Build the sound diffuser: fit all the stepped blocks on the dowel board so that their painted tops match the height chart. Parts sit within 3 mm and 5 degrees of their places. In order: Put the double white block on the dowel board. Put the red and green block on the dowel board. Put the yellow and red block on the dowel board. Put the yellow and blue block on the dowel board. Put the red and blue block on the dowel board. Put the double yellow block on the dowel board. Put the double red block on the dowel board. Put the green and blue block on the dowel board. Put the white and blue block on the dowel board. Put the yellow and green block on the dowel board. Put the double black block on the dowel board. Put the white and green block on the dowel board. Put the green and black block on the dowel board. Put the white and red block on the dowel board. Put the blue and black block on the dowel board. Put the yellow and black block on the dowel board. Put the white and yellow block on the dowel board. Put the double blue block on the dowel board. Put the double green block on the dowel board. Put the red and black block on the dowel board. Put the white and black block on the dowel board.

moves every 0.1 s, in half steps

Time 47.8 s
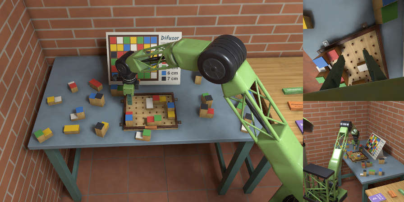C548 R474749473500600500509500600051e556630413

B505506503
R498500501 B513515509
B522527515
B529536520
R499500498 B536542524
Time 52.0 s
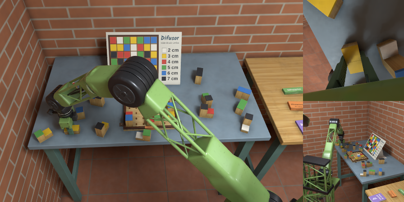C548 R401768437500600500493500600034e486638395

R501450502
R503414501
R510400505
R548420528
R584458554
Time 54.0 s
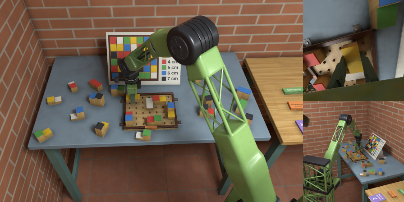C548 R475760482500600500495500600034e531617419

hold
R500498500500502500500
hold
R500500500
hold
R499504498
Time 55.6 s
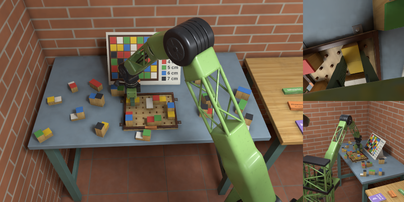C548 R475765482500600500495500600034e529619421

R500502500500500500508
hold
hold
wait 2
R500472500
R496444501500500500503
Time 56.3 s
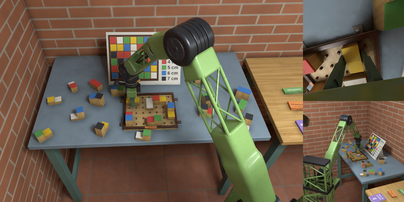C548 R475763482500600500495500600042e529618420

R477424512500508500503
R451426530499520498504
R417448548500532500500
R392476562500542500503
R380496571498546501500
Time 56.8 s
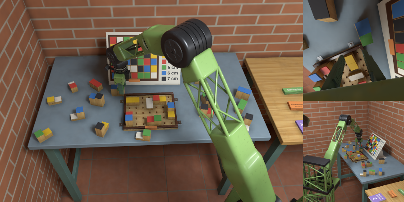C548 R462747490500600500513500599049e524621421

R378498569500546500500
R380498569500546500500
R382506568501546502500
R402522559501540502500
R424534543503530501500
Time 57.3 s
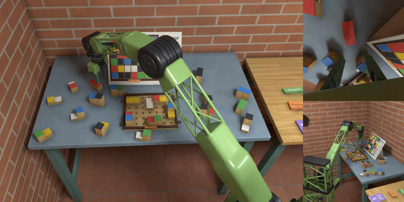C548 R431747508500600499553500585050e506646433

R456546526503516501500
R484544508501506502500
R499526503
R501510502
hold
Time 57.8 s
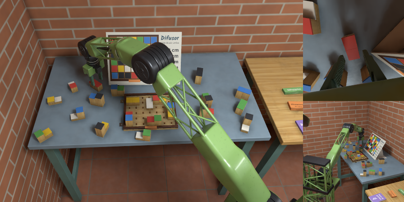C548 R423756513500600500561500579050e501654437

hold
R497522499
R497542497
R497548497
R499536498
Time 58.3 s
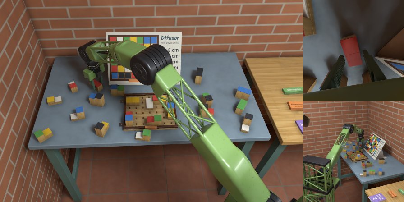C548 R422764512500600500561500579050e499657437

R500518500
hold
hold
R500500500500500500460
R500502500500500500460
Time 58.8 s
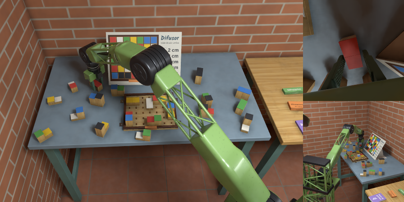C548 R422765512500600500561500579046e499658438

R500500500500500500460
R500500500500500500460
hold
hold
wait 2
R500474500
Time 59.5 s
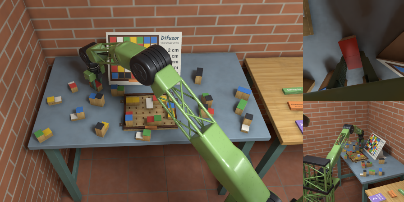C548 R422765512500600500561500579034e499658438

R500446500
R500410500
R507398496
R542414475499488498500
R581446453499474498500
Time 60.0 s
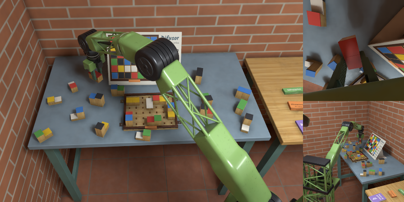C548 R428744509500600500556500583034e504647433

R603476442500468500500
R610494437500466500500
R611504435499466498500
R613506434499466498500
R613506436499466498500
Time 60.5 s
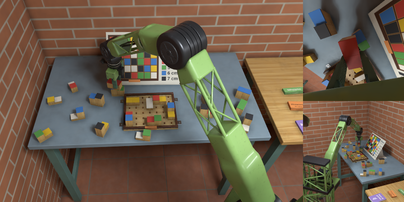C548 R457743491500600501528499596034e523622420

R613506436499466498500
R611508435497466499500
R606512438497466499500
R590520448500472500500
R570532459500478500500
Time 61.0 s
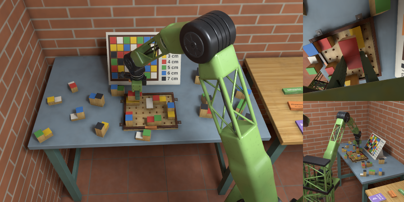C548 R484747475499600501499499600034e540607410

R541538478499488498500
R516536492499496498500
R502524499
hold
hold
hold
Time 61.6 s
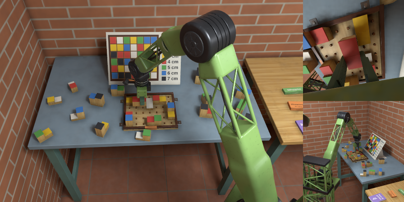C548 R488753473500600500495500600034e540607411

hold
R500504500
R500510500
R500512500
R500510500
R497510499
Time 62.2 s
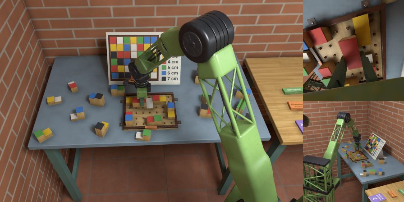C548 R488755473500600500495500600034e539608412

R496512499
R498512501
R501510502
R503508501
R503510501
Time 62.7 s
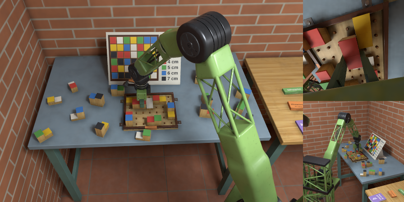C548 R488758473500600500495500600034e538610414

R501510502
R501510502
R500510500
R500512500
R500512500
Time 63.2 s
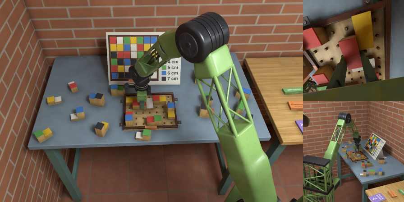C548 R488761474500600500495500600034e537611415

R500510500
hold
hold
R500502500500500500510
R500502500500500500509
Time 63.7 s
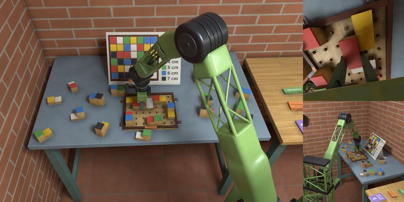C548 R488763474500600500495500600034e537612416

hold
hold
hold
hold
R500476500
R495452504500500500503
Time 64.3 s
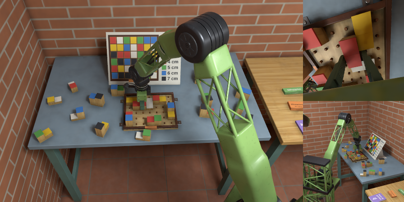C548 R488759474500600500495500600043e537611415

R471440520
R443446545500502500505
R422458563
R411466573500502500500
R406478577500502500500
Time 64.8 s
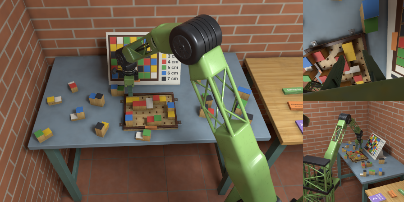C548 R470747488500600500497500600049e533614417

R409482574500504500500
R416496565
R432516553
R459530533
R482534515501502502500
